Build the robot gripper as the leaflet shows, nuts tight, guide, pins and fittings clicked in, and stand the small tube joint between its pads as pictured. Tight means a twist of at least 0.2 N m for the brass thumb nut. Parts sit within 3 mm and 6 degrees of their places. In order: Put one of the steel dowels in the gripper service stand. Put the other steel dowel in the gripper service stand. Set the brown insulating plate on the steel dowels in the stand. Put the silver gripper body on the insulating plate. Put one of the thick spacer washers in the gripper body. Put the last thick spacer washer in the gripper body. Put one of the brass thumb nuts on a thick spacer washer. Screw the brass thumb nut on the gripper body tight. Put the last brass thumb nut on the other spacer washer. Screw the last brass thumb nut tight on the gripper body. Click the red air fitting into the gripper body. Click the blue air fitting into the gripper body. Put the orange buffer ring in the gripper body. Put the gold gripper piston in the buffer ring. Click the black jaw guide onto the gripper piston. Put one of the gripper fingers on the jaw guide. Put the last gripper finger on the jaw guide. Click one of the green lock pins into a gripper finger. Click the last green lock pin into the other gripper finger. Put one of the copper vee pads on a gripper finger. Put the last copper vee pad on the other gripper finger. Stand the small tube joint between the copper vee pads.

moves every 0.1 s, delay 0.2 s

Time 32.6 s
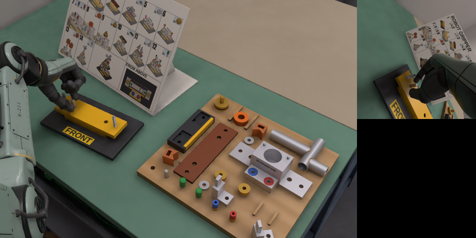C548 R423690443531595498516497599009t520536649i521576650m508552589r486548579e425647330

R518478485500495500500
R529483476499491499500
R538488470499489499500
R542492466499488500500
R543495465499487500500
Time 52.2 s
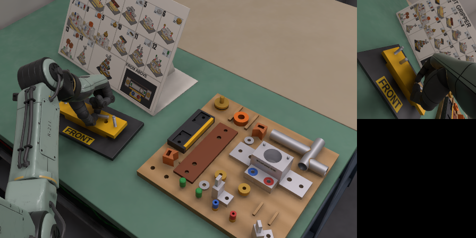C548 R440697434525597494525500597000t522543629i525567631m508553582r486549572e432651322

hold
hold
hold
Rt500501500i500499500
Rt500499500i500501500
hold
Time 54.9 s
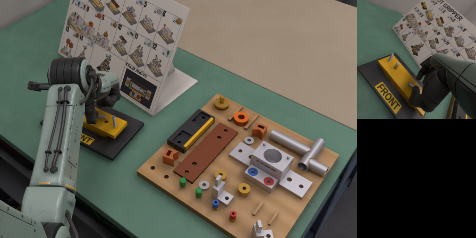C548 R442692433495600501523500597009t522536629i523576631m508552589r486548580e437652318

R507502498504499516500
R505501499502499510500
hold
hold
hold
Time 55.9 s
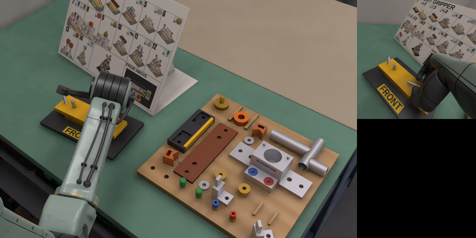C548 R443696433470595507520499598009t522536629i523576631m508552589r486548580e441653315

hold
hold
Ri500498500
Rt500503500i501495500
hold
Rt500503501i501495500
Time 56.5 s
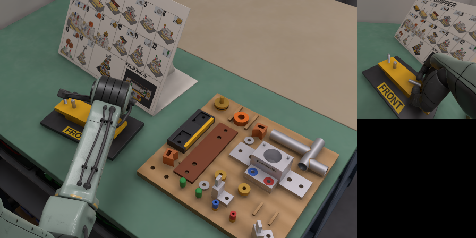C548 R443698433470595507520499598008t522537628i524575631m508552589r486548580e441653315

Ri500495500
Rt499502501i500495500
Rt499503500i500495500
Rt500504500i501495500
Rt499500500i500499500
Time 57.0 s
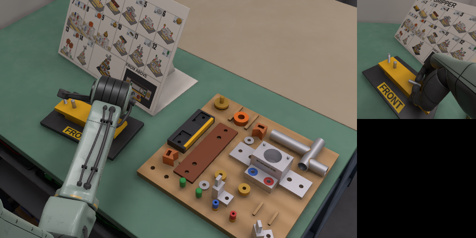C548 R443697433470595507520499598000t523541629i525567631m508552589r486548580e441653315

Rt500501499i500498498m500500499r500500499
Rt500502498i500497497m500500496r500500496
hold
Rt500503500m500500496r500500496
Rt500503500i500497499m500500496r500500497
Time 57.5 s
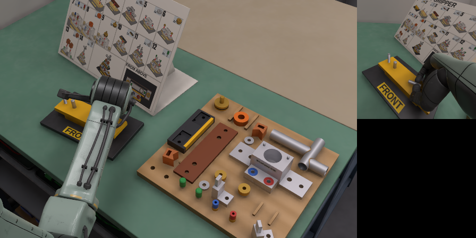C548 R443698433470595507520499598000t523542627i525565630m508552587r486548577e441653315

Rm500500496r500500497
Rm500500496r500501497
R500498500m500500496r500501497
R500495500
R500492500m500501498r500501498
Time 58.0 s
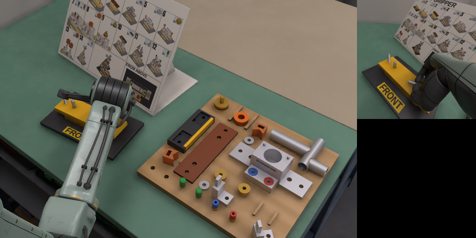C548 R443698433470595507520499598000t522542628i525565630m508553581r486549572e441653315

R500491500t500502499i500498499m500501501r500501500
R500490500m500500502r500501501
R500491500m500499503r500500502
hold
R500498501
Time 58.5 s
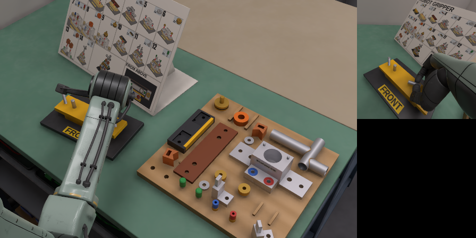C548 R443693433470595507520499598000t522542628i525565630m508553580r486550571e441653315

hold
hold
R498498501499495495500
R496496502499489490500
R495496502499487488500
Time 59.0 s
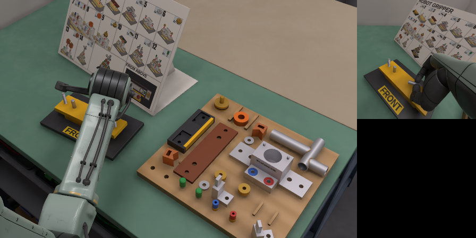C548 R443692433471595506519499598000t522542628i525565630m508552581r486550572e441653315

R495497502499487487500
R495497502500488487500
R495496502501487488500
R495497501502487488500
R496497501502487488500
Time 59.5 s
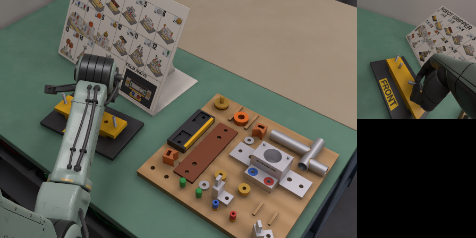C548 R441691434493600501495499600000t522542628i525565630m508552581r486550572e440651320

R495498500502487488500
R495498501503488488500
R495498500504488488500
R496498500505487489500
R496498500505487489500
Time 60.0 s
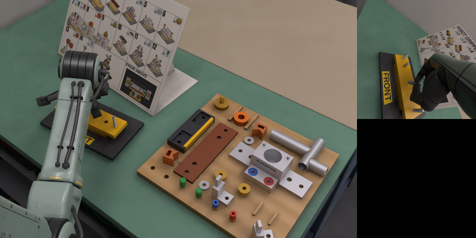C548 R440689435516599506470498595000t522542628i525565630m508552581r486550572e438651320

R496499499505487489500
R496499500506488490500
R496499500507488490500
R497499499508487490500
R497499499508487490500
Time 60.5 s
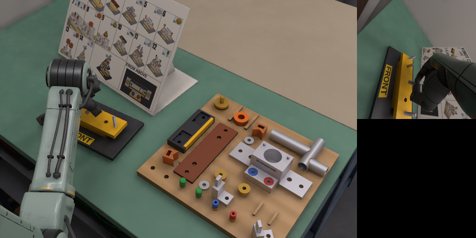C548 R438688436533592522448498585000t522542628i525565630m508552581r486550572e437653316

R497499499508487491500
R497500499509487491500
R498500499509488492500
R498500499509488492500
R498500499510487493500
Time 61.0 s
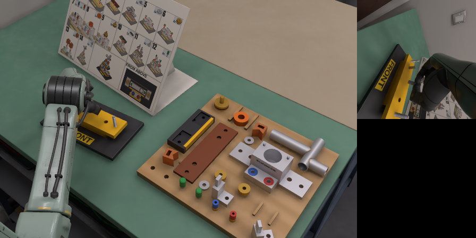C548 R437687436540580545428497569000t522542628i525565630m508552581r486550572e436655308

R498501499510487493500
R499501500511487494500
R499502499511487494500
R499502499511487494500
R499503500512487495500
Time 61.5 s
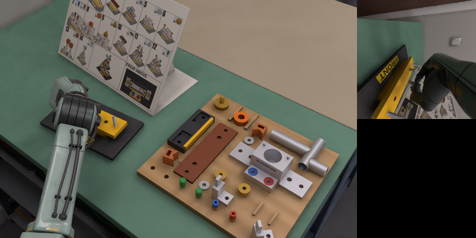C548 R436687437536563568413497549000t522542628i525565630m508552581r486550572e436656301

R499503500512487496500
R500503500511488496500
R500504500511488497500
R500506500511489498500
R501504501508493498500
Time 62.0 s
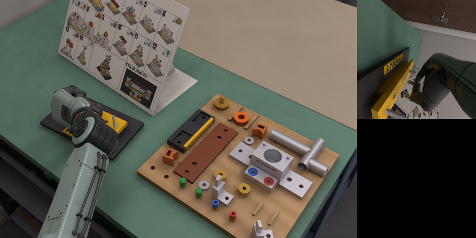C548 R434687437522544587404497526000t522542628i525565630m508552581r486550572e437656297

R500501501503497499500
hold
hold
R500501500
R500503500
R500504500
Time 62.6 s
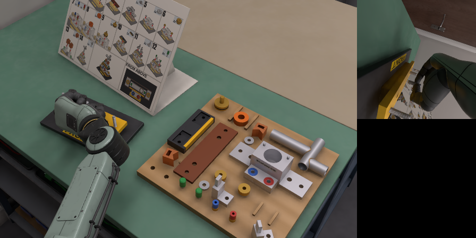C548 R434689438515535592402497517000t522542628i525565630m508552581r486550572e438656298

R500503500
R500502500
Rt501502500i500499500m500500501r500500501
R500501500t500501500
Rt500499500i500501500m500500499r500500499
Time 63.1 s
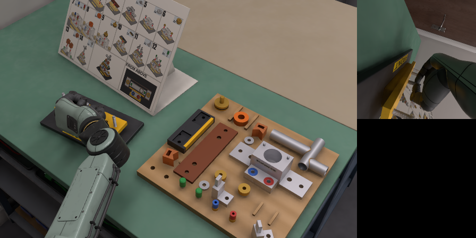C548 R434690438515536592402497517000t522542628i525565630m508552581r486550572e438656298

Rm500500499r500500499
Rt500499499i500501499
Rt500499500i500501500
Rt500497500i500503500
Rt500493500i499509500m500500503r500499503
